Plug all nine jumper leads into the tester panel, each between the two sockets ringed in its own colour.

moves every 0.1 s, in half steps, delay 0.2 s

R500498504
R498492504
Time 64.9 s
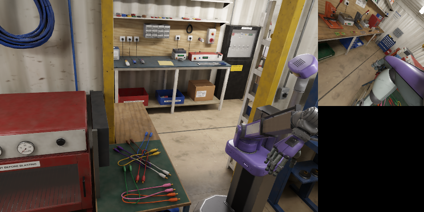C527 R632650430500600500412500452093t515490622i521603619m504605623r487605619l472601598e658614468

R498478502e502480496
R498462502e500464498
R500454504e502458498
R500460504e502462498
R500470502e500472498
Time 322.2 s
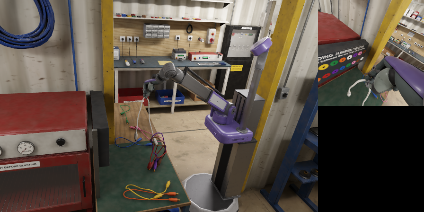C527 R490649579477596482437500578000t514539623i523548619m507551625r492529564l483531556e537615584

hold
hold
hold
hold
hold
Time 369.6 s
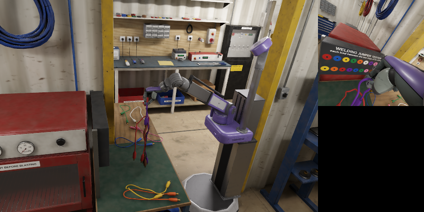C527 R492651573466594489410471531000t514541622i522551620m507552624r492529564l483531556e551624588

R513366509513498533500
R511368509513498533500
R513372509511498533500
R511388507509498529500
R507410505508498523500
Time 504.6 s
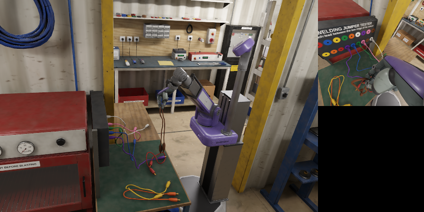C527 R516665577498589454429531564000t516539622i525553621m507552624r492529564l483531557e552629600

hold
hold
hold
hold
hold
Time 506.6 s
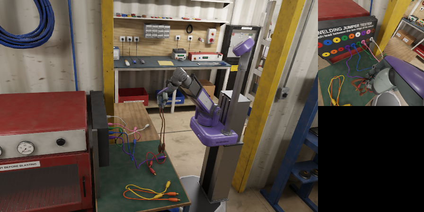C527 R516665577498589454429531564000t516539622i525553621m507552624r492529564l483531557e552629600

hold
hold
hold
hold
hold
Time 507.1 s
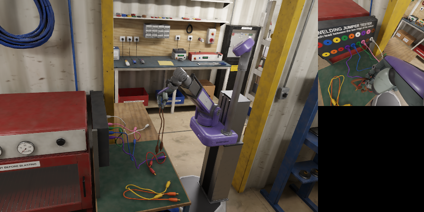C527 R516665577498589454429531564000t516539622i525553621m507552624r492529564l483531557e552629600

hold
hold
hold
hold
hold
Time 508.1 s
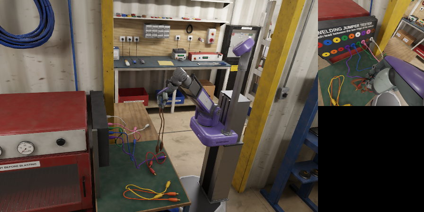C527 R516665577498589454429531564000t516539622i525553621m507552624r492529564l483531557e552629600

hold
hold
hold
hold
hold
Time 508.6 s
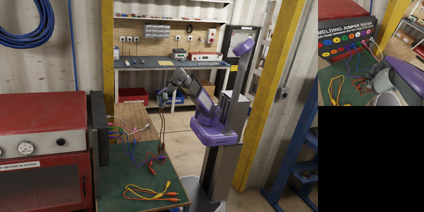C527 R516665577498589454429531564000t516539622i525553621m507552624r492529564l483531557e552629600

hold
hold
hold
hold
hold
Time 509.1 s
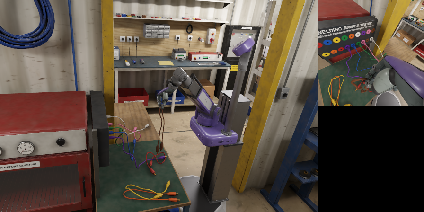C527 R516665577498589454429531564000t516539622i525553621m507552624r492529564l483531557e552629600

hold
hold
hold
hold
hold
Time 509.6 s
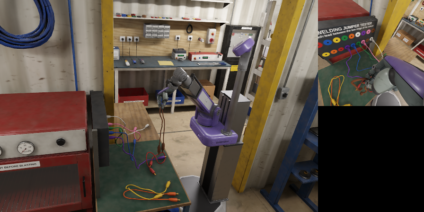C527 R516665577498589454429531564000t516539622i525553621m507552624r492529564l483531557e552629600

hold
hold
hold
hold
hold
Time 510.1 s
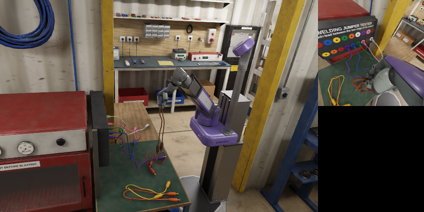C527 R516665577498589454429531564000t516539622i525553621m507552624r492529564l483531557e552629600

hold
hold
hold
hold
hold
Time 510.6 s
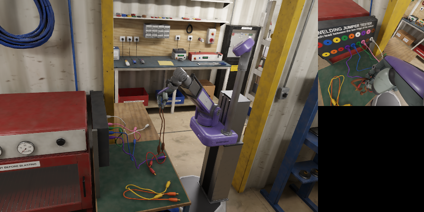C527 R516665577498589454429531564000t516539622i525553621m507552624r492529564l483531557e552629600

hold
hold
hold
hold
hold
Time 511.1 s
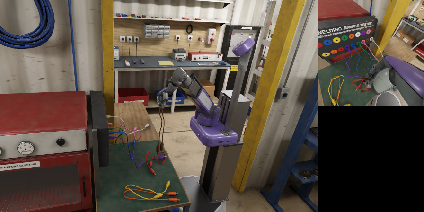C527 R516665577498589454429531564000t516539622i525553621m507552624r492529564l483531557e552629600

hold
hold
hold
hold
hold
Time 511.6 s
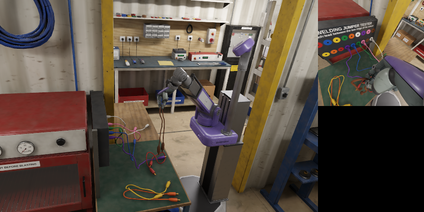C527 R516665577498589454429531564000t516539622i525553621m507552624r492529564l483531557e552629600

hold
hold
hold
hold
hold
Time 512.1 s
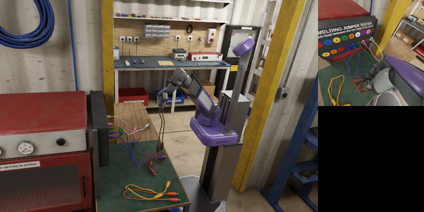C527 R516665577498589454429531564000t516539622i525553621m507552624r492529564l483531557e552629600

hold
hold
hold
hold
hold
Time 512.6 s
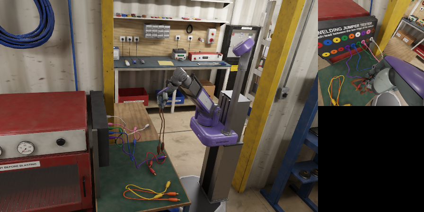C527 R516665577498589454429531564000t516539622i525553621m507552624r492529564l483531557e552629600

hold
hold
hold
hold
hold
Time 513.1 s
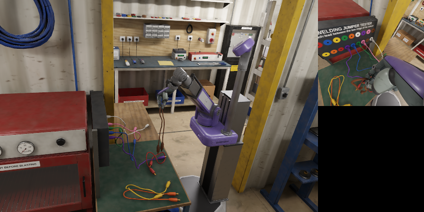C527 R516665577498589454429531564000t516539622i525553621m507552624r492529564l483531557e552629600

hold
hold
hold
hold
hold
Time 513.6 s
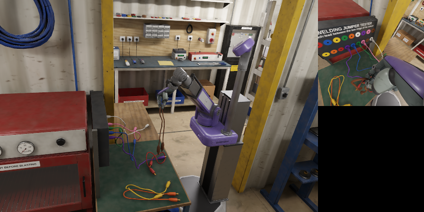C527 R516665577498589454429531564000t516539622i525553621m507552624r492529564l483531557e552629600

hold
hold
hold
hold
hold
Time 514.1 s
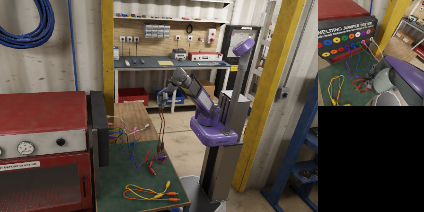C527 R516665577498589454429531564000t516539622i525553621m507552624r492529564l483531557e552629600

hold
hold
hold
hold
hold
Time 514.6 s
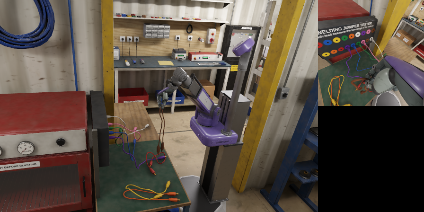C527 R516665577498589454429531564000t516539622i525553621m507552624r492529564l483531557e552629600

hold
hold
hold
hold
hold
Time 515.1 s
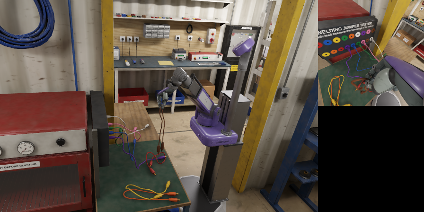C527 R516665577498589454429531564000t516539622i525553621m507552624r492529564l483531557e552629600

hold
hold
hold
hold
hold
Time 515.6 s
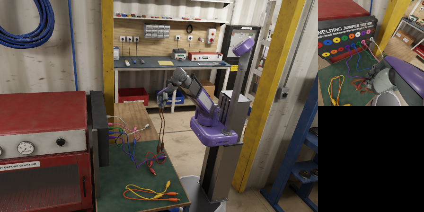C527 R516665577498589454429531564000t516539622i525553621m507552624r492529564l483531557e552629600

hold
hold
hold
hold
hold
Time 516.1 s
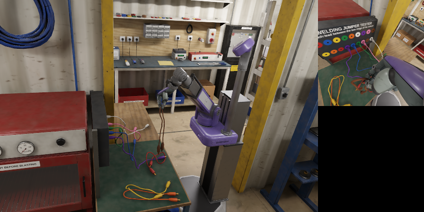C527 R516665577498589454429531564000t516539622i525553621m507552624r492529564l483531557e552629600

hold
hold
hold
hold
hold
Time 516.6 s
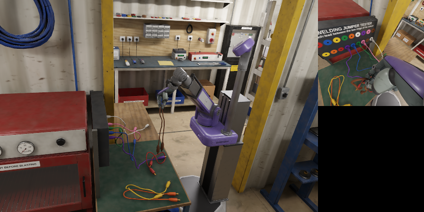C527 R516665577498589454429531564000t516539622i525553621m507552624r492529564l483531557e552629600

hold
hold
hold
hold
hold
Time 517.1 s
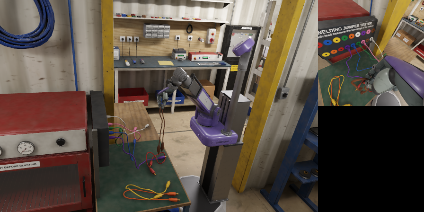C527 R516665577498589454429531564000t516539622i525553621m507552624r492529564l483531557e552629600

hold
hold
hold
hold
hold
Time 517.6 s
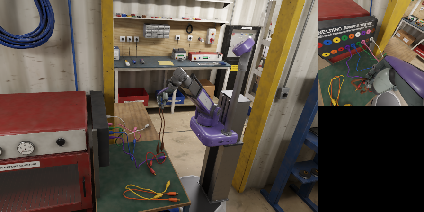C527 R516665577498589454429531564000t516539622i525553621m507552624r492529564l483531557e552629600

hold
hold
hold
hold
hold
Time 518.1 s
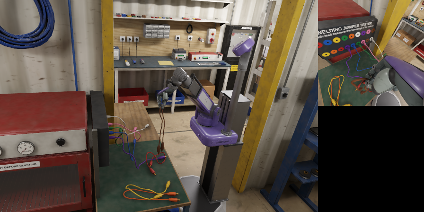C527 R516665577498589454429531564000t516539622i525553621m507552624r492529564l483531557e552629600

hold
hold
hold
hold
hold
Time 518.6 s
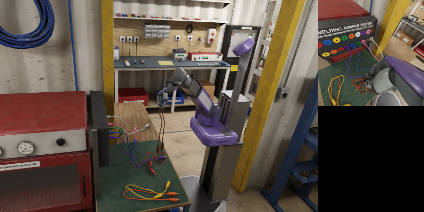C527 R516665577498589454429531564000t516539622i525553621m507552624r492529564l483531557e552629600

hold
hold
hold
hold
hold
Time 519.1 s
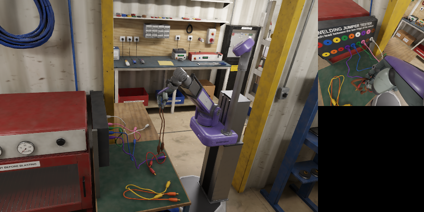C527 R516665577498589454429531564000t516539622i525553621m507552624r492529564l483531557e552629600

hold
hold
R499498508
R496500516502500500500
R493500529504498500500
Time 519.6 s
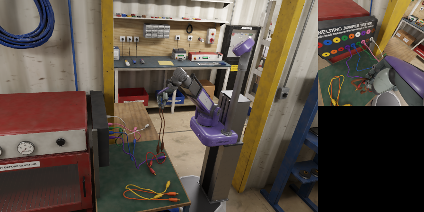C527 R516665577498589454429531564000t516539622i525553621m507552624r492529564l483531557e552629600

R490500541506496499500
R483500558508494499500
R479502570510494501500
R474502587512492501500
R471504599514492499500
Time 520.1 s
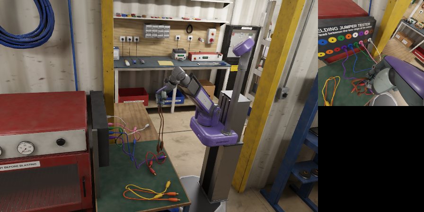C527 R513666587499591459428528563000t516539622i525553621m507552624r492529564l483531557e549630608

R467504614516490496500
R462506626518490498500
R457506637518490498500
R456508645520490496500
R454508647522492494500
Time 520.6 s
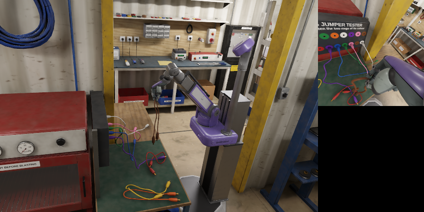C527 R504668614504596471423521560000t516539622i525553621m507552624r492529564l483531557e541632628

R452510649522492494500
R454510645521494492500
R454512645521494492500
R451516643521494490500
R450520645523494488500
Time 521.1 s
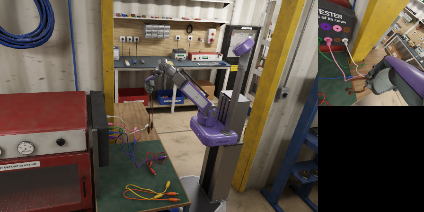C527 R493671651512598487419517557000t516539622i525553621m507552624r492529564l483531557e529633652

R451526641525494486500
R454534633525494484500
R459544618526492481500
R467550598528490481500i495486494m499493495
R477556571528488479500
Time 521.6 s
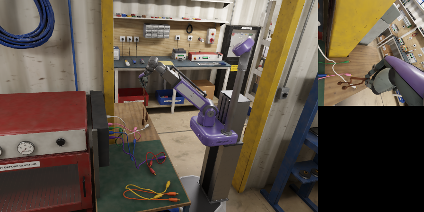C527 R482677687524597506418517555000t517541622i525553621m505542619r492529564l483531557e513639673

R488562547528488477500m499495497
R500564518528486475500i499484494
R513566491526484475500
R526568461524484478500
R538570438522482478500t501527486m499495498
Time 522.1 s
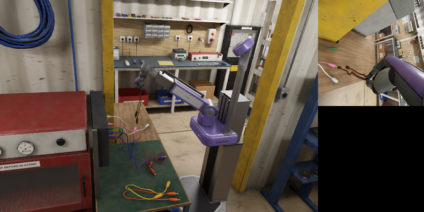C527 R479692701541586531416522550000t517541622i526553621m505541619r492529564l483531557e505655673

R550570415520482478500
R559568398516484480500
R563566385512486483500
R565566381509488485500
R565572383505492487500m500497498
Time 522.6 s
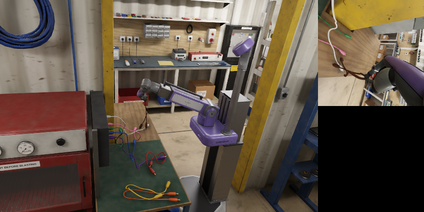C527 R490710682549570553414529542000t517543622i528551620m505538618r492529564l483531557e515674649

R566578387503496490500
R560586394503498494500
R557594400502502498500t502526486
R552604409500508502500
R546610417498512504500
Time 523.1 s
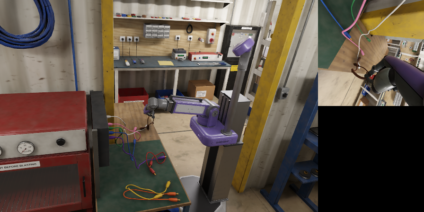C527 R506729654551561561414533539000t517544622i528551620m505537617r492529564l483531557e528693625

R541614426497514508500
R536612436495516511500
R529604449495516513500
R524594458497516514500
R521582466497516514500
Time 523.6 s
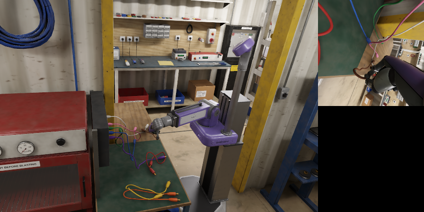C527 R517757635553564556417528547000t517544622i528552620m505537617r492529564l483531557e535715611

R516568476497516512500
R510556483497512510500
R507544489499510510500
R504528496499508508500
R502516498
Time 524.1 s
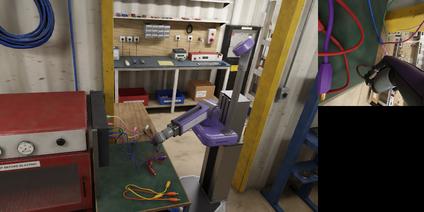C527 R522777627552570549420519557000t517544622i528552620m505537617r492529564l483531557e538729605

R502508500
hold
hold
hold
hold
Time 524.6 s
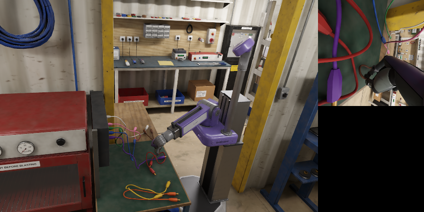C527 R522780626551572547421517559000t517544622i528552620m505537617r492529564l483531557e538731605

Rt501522488i493489495m500501499r499500500l500500502
Rt500506495i496499499m501514504r499500503l500500506
Rt499487500i497513502m501525506r499501509l500501510
Rt499480501i500517502m501528506r500501507l500500508
Rt499476502i500518502m501524506r500501504
Ri498511501m501517502r500501503l500500502
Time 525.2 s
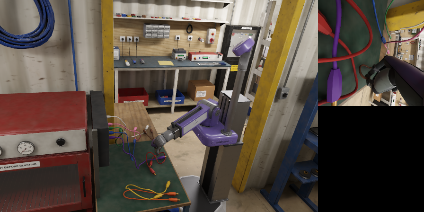C527 R522780626551572547421517559000t516543620i525559622m505546618r492529571l483531563e538731605

Rt500495500i498504500m500510500r500501503l500501502
Ri499500500m500506500l500501502
Rt500502500i500497500m500504500r499501503l500501502
Rm500504501l500501504
R496494500i499496500
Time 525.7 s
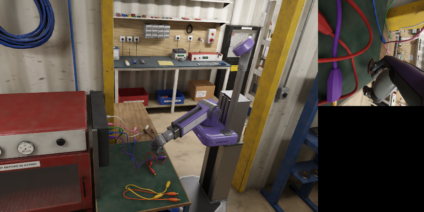C527 R522780626551572547421517559033t515523622i524574623m506569622r492531576l482532567e538731605

R489486495i499496500m501504501l500500502
R477472486m501504501l500500501
R462456478i500495499l500500501
R447438467498498502500
R434424460496496502500i499495499m500504502
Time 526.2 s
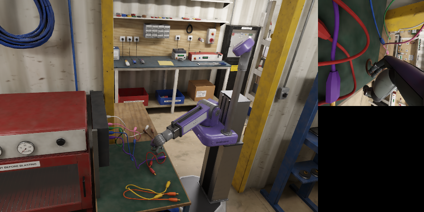C527 R519776624551572547421517559032t515524622i524573623m506570622r491532578l482532570e534727602

R428424461489484507500m500505502
R435440470479468510500i499495500
R446456481469454513500
R451466491463446512500i499494499
R455474494459444508500
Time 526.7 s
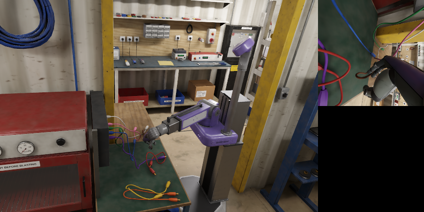C527 R502760615541579546413519545032t515524622i524572623m506571623r491532579l482532570e527711600

R458478498456442504500
R462480500456442500500i499495499
R464482503457442496500
R469482507457442492500m500504500
R477486512457444490500
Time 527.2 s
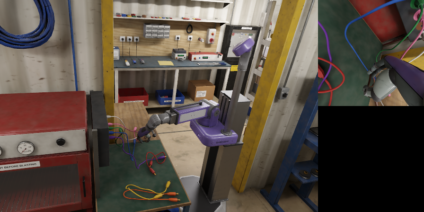C527 R490755612520594529403523491031t515524622i524571623m506571623r491532579l482532570e527701619

R490488517457444488500
R502490524457444488500
R515492531455444488500
R523496534452448486500i499496500
R530496535456452486500
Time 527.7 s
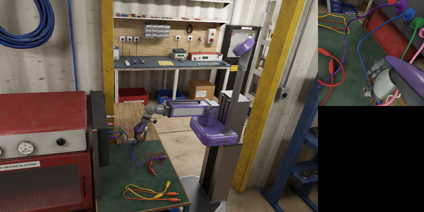C527 R487752615521598504423519439032t515524622i524570623m506571623r491532579l482532570e519700643

R529498533462458486500t500501500m501504501
R527498526471468489500
R518500516479480490500
R513500511489488493500m501503501
hold
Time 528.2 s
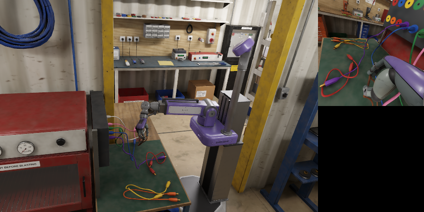C527 R494751621533593483451502413032t515524622i524570623m506572623r491532579l482532570e512706659

Rm501502501
hold
R500500500498500500500i499497499m500502501
hold
hold
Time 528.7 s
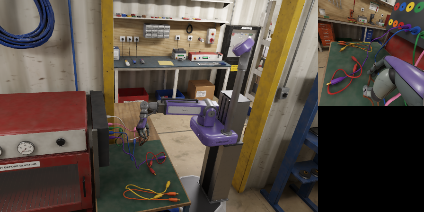C527 R495751622536592482454500411032t515524622i523570623m507571623r491532579l482532570e511707660

R502498502t500501500i500497499
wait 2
R502498500m501502500
Ri499498500
Rm501501500
hold
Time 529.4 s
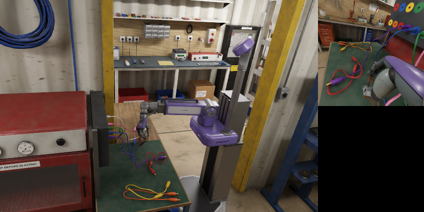C527 R495751622536591481454500411031t515524622i524570622m506572623r491532579l482532570e512707660

Rt500501500
B500501500
B499507500
B497519500
Rt499502500i500499500m500500499 B494534500
B492546500
